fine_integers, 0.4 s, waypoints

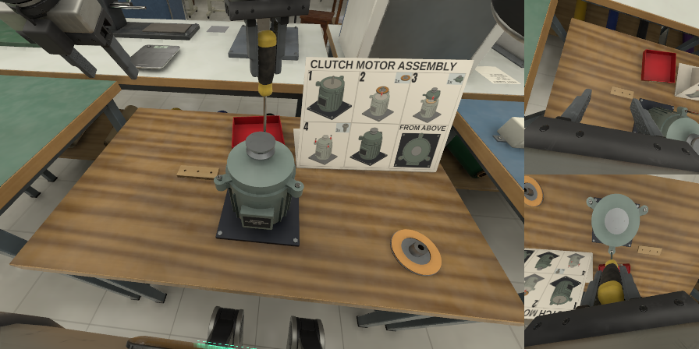R 482 42 331, 0 0 -100, -36 93 0, 29. L 466 321 318, 41 2 -91, 4 -100 0, 70. Base. Head 6 51. Camera 115 8 490, 63 7 -78, 11 -99 0
48161,4153,33097,-5686,30893,-19,2889,46628,32138,31834,-30606,-538,-6585,6962,0,0,0,1075,8881

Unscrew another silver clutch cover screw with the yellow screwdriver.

48120,3263,35338,2166,31348,-9,49,46649,32136,31782,-30628,-491,-6559,6962,-4,-6,-2,1075,8879
